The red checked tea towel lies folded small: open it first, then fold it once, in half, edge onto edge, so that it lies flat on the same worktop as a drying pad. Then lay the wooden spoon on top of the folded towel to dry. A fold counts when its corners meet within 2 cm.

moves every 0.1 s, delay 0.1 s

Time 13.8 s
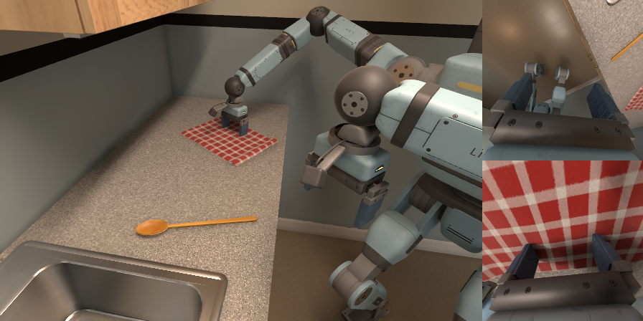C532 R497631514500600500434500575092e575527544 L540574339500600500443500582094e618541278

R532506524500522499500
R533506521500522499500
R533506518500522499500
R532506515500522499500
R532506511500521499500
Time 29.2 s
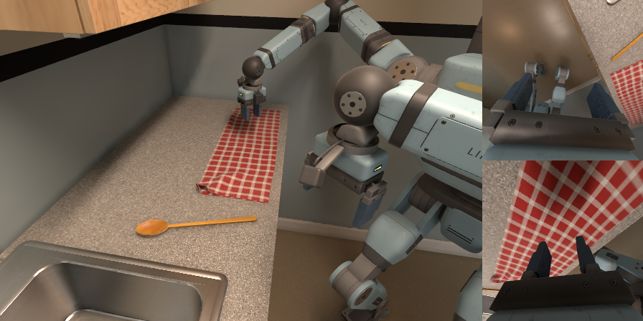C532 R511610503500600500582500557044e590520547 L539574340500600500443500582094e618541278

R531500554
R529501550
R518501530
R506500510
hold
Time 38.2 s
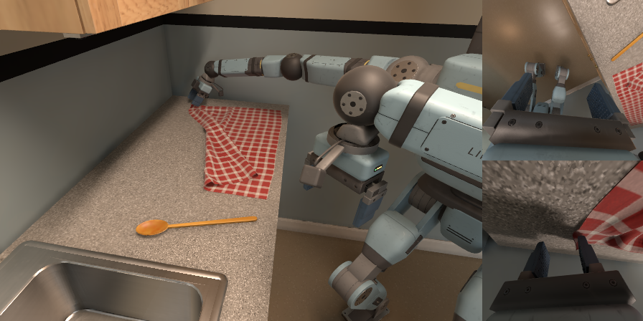C532 R441625577445582486544514412050e552569533 L539574340500600500443500582094e618541278

R510471485
R509480488
hold
R499502499
hold
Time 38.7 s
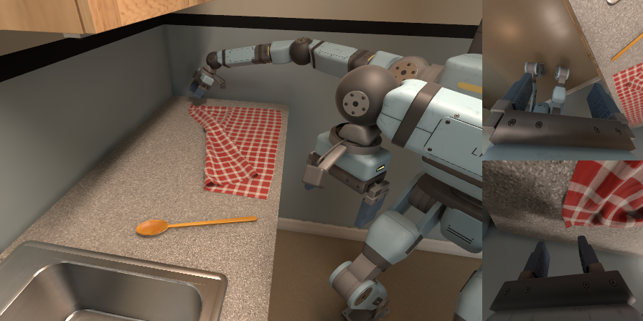C532 R444616572445583486544515412050e560558540 L539574339500600500443500582094e618541278

hold
hold
hold
hold
hold
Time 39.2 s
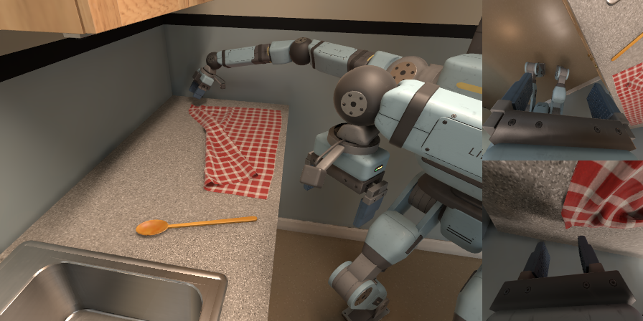C532 R444616572445582486544515412050e560558540 L539574339500600500443500582094e618541278

hold
hold
R504493486504494499492
R510486471509487498500
R518482458513482497500
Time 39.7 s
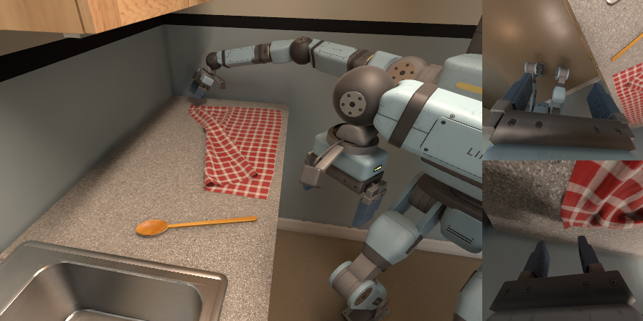C532 R446615568447584486550518415042e564551542 L539574340500600500443500582094e618541279

R521483448515478496500
R522487444515475496500
R522491443514474496500
R522494443513474495500
R523495443513474495500
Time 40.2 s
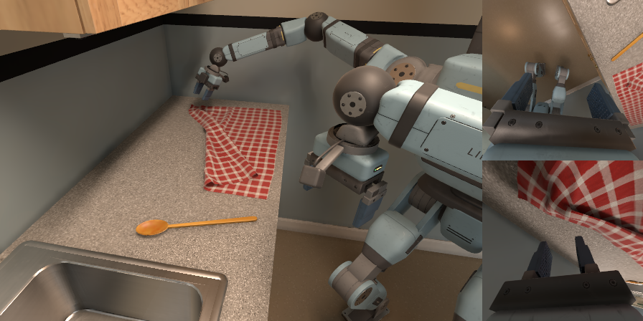C532 R459607540457590490582534453042e574532544 L539574340500600500443500582094e618541279

R522496442512473495500
R522498442511473495500
R522500443511473495500
R522500442510473494500
R522500442509473494500
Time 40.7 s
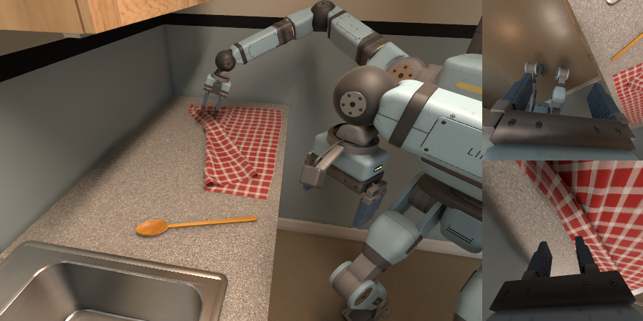C532 R473606508469595493595531507042e574526543 L539574340500600500443500582094e618541278

R522502442508472495500
R522502443508472495500
R522503443507472494500
R522504443506472494500
R522506443506472494500
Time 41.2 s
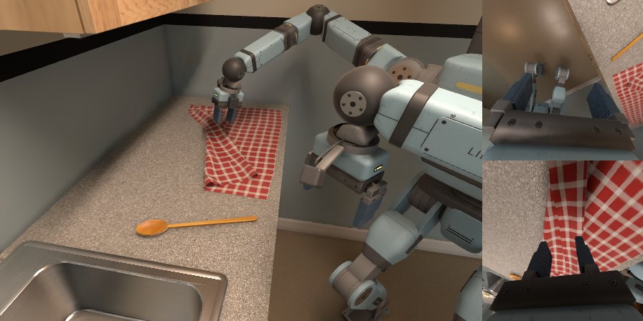C532 R487607477482598496579517559042e567535541 L539574340500600500443500582094e618541278

R522507444505473494500
R521508446504473494500
R520509446503473493500e471595478
R520511446503473493500e471586467
R517510453502477495500
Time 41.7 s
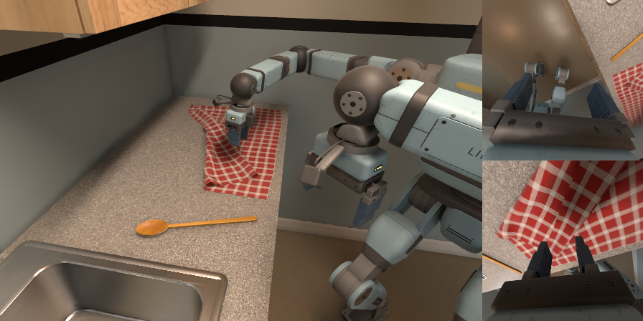C532 R500611446495600498538503592042e551578531 L539574340500600500443500582094e618541279

R513509467501484496500
R508505483501491498500
R503502495
hold
hold
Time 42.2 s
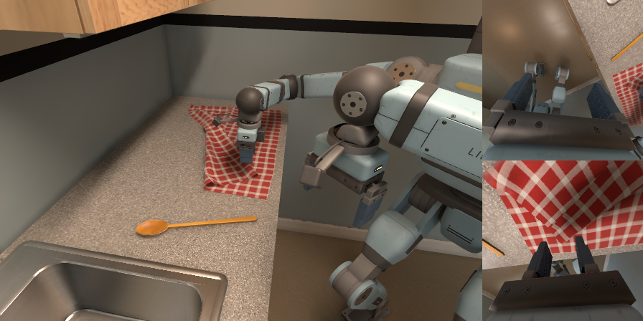C532 R505614434500600501517499598042e547588523 L539574339500600500443500582094e618541278

R500500500
hold
hold
R500500501
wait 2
R501515500500502500497
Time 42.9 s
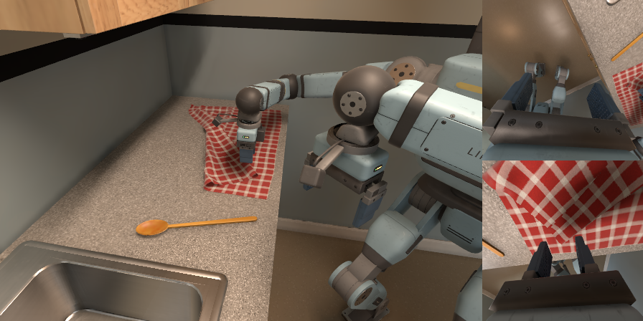C532 R505614435500600500518500598042e547588523 L539574340500600500443500582094e618541278

R502529499500504500500
R502533499499504500500
R501531499499504500500
R501525500500503500500
R501517500
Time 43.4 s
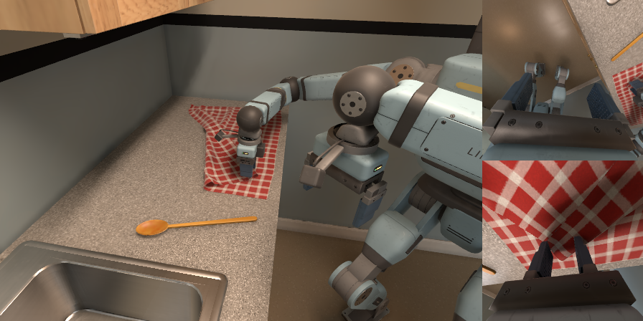C532 R506629434500600500524500597039e549591524 L539574340500600500443500582094e618541278

R501508499
R501505500500500500492
R500505500
R499505500500500499490
R500505500500500499490
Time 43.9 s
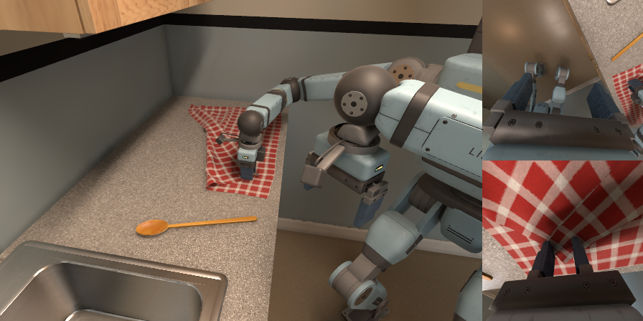C532 R506631434499600500525501597029e550592524 L540574339500600500443500582094e618541278

R501505500500500499490
R500505501501500499490
R499505501501499499490
R500505500500500500493
R501505500500500500495
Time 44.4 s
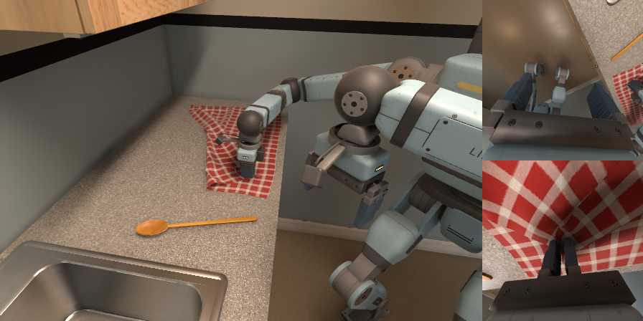C532 R506631434500600500524500597005e550592524 L540574339500600500443500582094e618541278

R500505501
R499502501
R499488501
R499474501500500500495
R500478500500500500500
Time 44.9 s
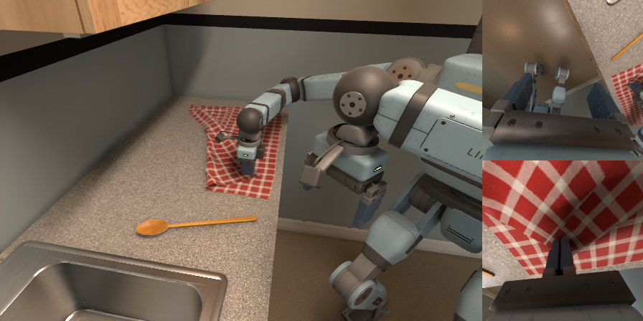C532 R506626434500600500524500597000e549590524 L539574340500600500443500582094e618541278

R501491500
hold
hold
hold
hold
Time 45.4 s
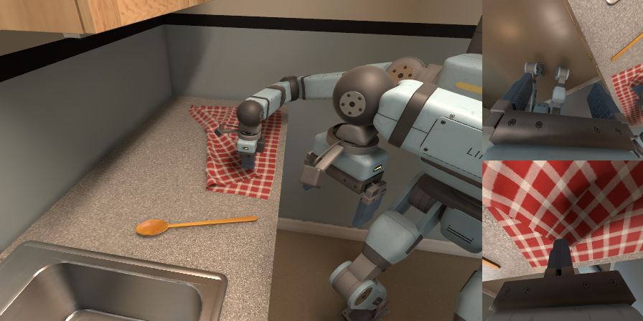C532 R506624434500600500524500597000e549590524 L539574340500600500443500582094e618541278

R500500499500500500540
R499502498500501500540
R500511500500507500540
R500520501500513500530
R500521501500510500500
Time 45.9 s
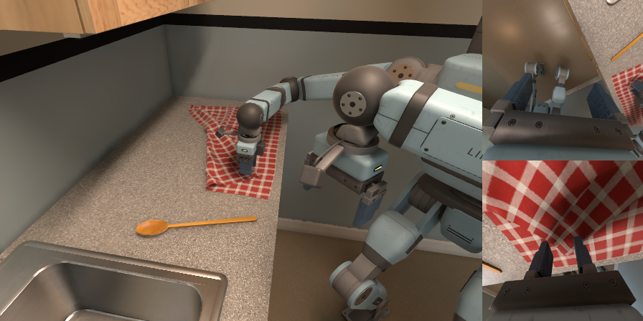C532 R506628434500600500534500594047e550592524 L539574340500600500443500582094e618541278

R500516500
R501508499
R502505499500500500490
R500505500500500500490
R499504501500499499490
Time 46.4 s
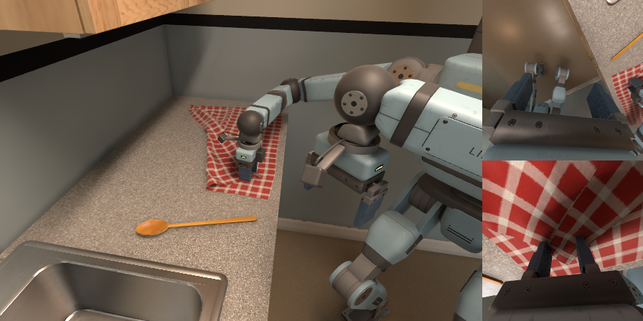C532 R506631434499600500538501593038e550593524 L540574340500600500443500582094e618541278

R500504501500499499490
R501505500500500500490
R500505500501500500490
R499504501501500499490
R500505501500500499490
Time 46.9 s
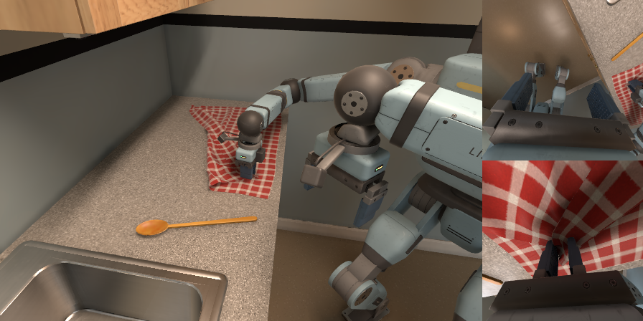C532 R506631434499600500537500593019e550593524 L540574339500600500443500582094e618541278

R501505500500500500490
R501505501500500499495
R499502501500500499495
R499487501
R500473501
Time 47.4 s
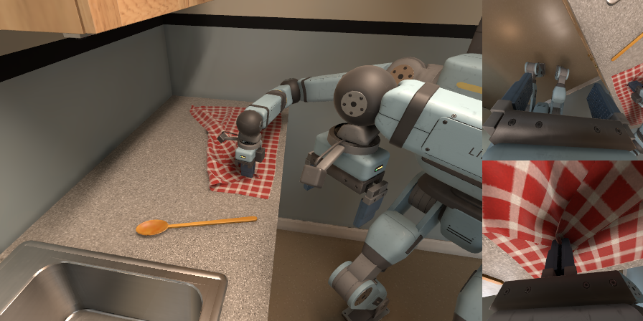C532 R506629434500600500538500593003e550592524 L539574340500600500443500582094e618541278

R500478500
R500491500
hold
R500501500
hold
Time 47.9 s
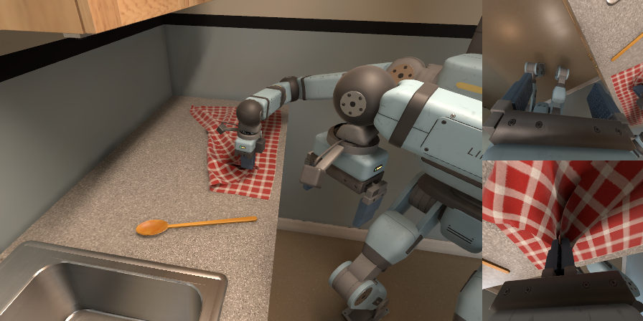C532 R506623434500600500537500593003e549590524 L539574340500600500443500582094e618541278

hold
hold
R500500499
hold
hold
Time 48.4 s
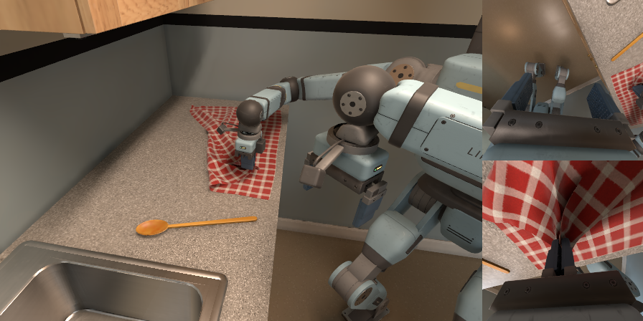C532 R506623434500600500537500593003e549591524 L539574340500600500443500582094e618541278

hold
R500491504501501500500
R499481509501503501500
R495472516501504501500
R490468523502505501500
R482475529502506502500
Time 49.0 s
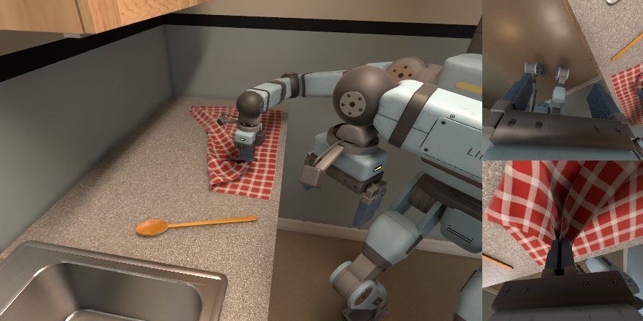C532 R505616438499600501541499591003e549586526 L539574340500600500443500582094e618541278

R477484529502506501500
R484493519501504500500
R494498506
hold
hold
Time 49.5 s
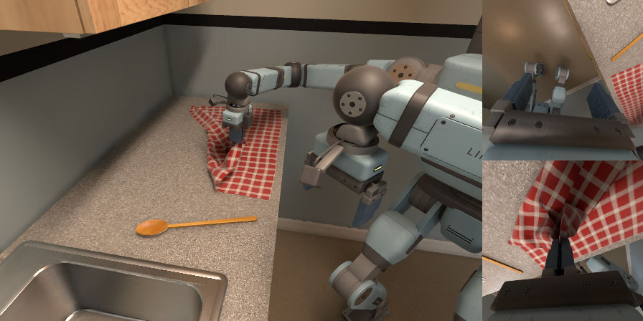C532 R496608449498600504548498588003e551578530 L539574340500600500443500582094e618541278

hold
hold
hold
hold
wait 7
R494501503501501501500 L496507513502507502460
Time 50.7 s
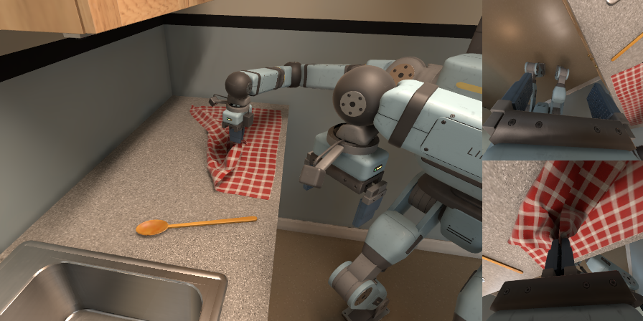C532 R497608449497600504548498588003e551578530 L539574340500600500443500582094e618541278

R487502507501502501500 L492515528504514504460
R479504510501503501500 L488522540505519507460
R473505512501504501500 L486526548506523509460e486519521
R471504511501505501500 L486528551507525510460e485521524
R471504510502505501500 L486528550506525511460e487524523
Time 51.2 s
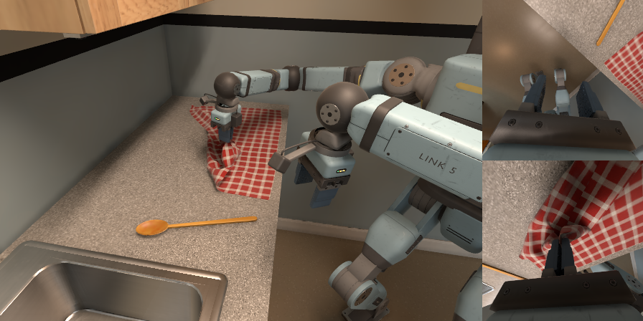C532 R484610454496600506554497584003e549582527 L532586361488599512479486597035e610551288

R470505509502504502500 L486529550505525512465e487522526
R470505508501504502500 L486530550504525512500
R470505507501505501500 L486530550503524513500
R469505506501505502500 L486531549503524515500
R469505504502504502500 L487533547502524516500e492524530
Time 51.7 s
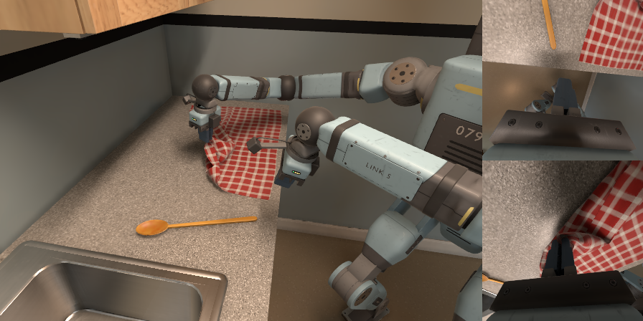C532 R467612457494599508561497579003e543589518 L523603389474593527529481594000e603564303

R469505503502504502500 L487535547502523516500e495523529
R469505502501505502500 L488538545501522516500
R470505500501505502500 L489540540500521517500
R475503499501503502500 L492535528500517514500
R483502498501502502500 L496529515500512510500
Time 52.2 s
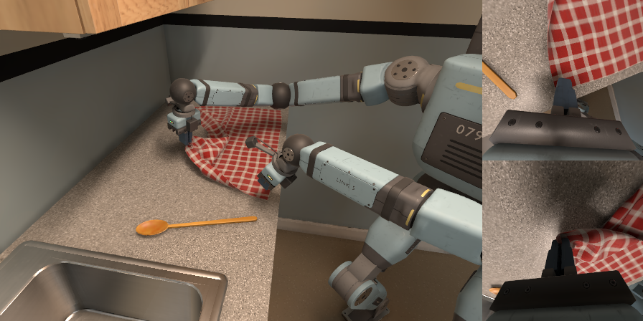C532 R452615457493599511567497574003e537592508 L516622410462584539565494575000e601576317

R491500498 L498521505500506506500
R497500499 L500515502500502502500
L500508500
hold
hold
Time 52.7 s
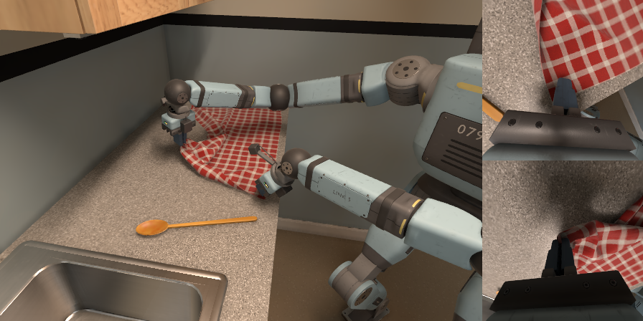C532 R449615457491599512568497573003e535592504 L515629412459581542572500570000e602582320

hold
hold
R499501501
R498501501
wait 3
R494502498500501500500
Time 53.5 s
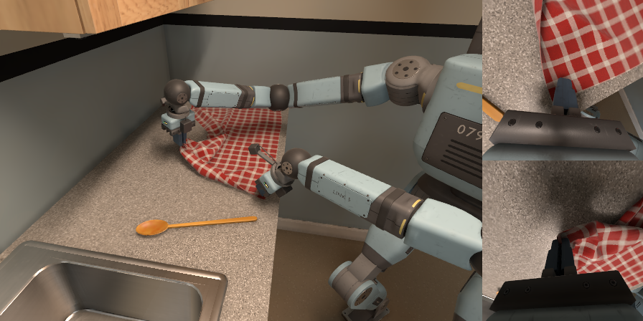C532 R449615457491599512568497573003e535592504 L515629412459581542572500570000e602582320

R489502496500502500500
R484502494501502500500
R481502493501503501500
R481503491501503501500
R481503491501503501500
